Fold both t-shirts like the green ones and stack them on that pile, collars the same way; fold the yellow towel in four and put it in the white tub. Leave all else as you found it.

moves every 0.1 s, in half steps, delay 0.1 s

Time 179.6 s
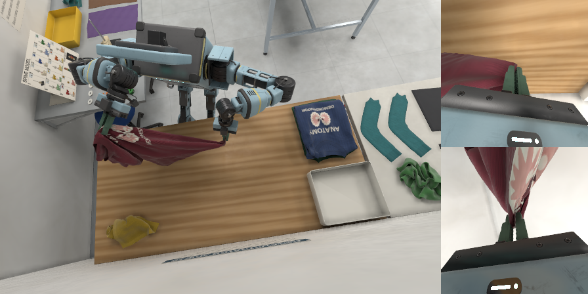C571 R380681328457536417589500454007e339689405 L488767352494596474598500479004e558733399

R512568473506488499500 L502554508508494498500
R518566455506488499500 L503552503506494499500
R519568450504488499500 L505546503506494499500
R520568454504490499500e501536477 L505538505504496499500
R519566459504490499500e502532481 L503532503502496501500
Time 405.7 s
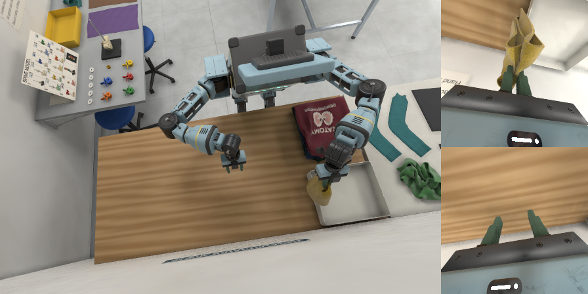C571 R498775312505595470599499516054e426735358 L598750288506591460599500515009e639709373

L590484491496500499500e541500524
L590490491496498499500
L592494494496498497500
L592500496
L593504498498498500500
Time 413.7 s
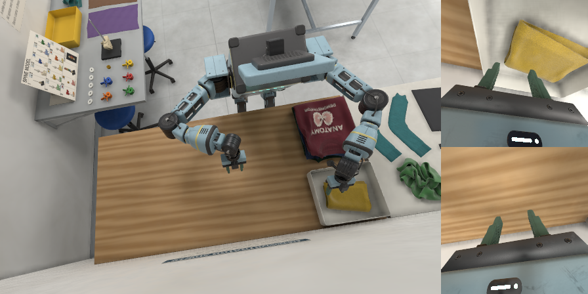C571 R499775312505595471599499516054e426735358 L622792287506593463599500516060e653730375

L500416538498500500500e524460530
L499418544e525456536
L501420549496500499500
L502422555496500499500
L501424559496500499500
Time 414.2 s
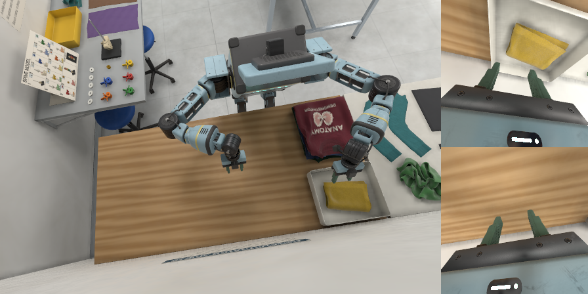C571 R499775312505595471599499516054e426735358 L621768298506592461599500515060e660719384

L503426563496500499500
L504432565
L504446555498500500500e520478539
L502466539e512482528
L499484518
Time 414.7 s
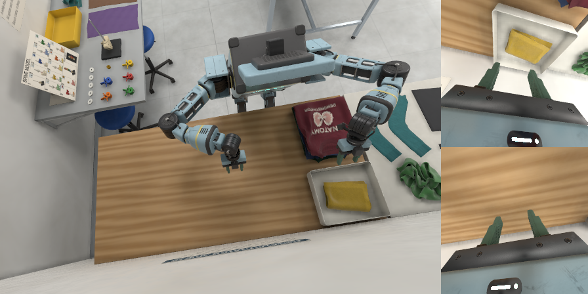C571 R499775312505595470599499516054e426735358 L622750315506590458599500515060e668712396

L499496506
hold
hold
hold
hold
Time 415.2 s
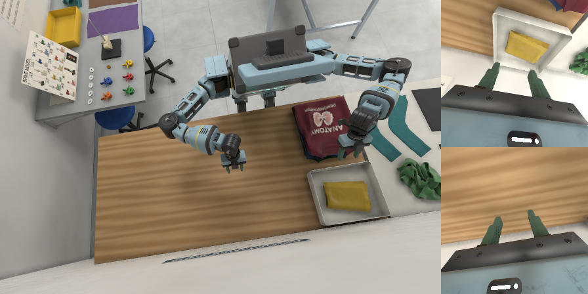C571 R499775312505595471599499516054e426735358 L622747317506590458599500515060e668711398

hold
hold
hold
hold
hold
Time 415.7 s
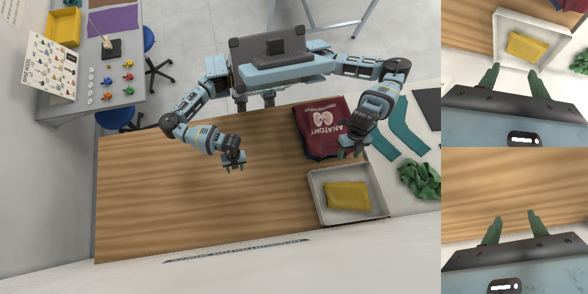C571 R499775312505595470599499516054e426735358 L622747317506590458599500515060e668711398

done
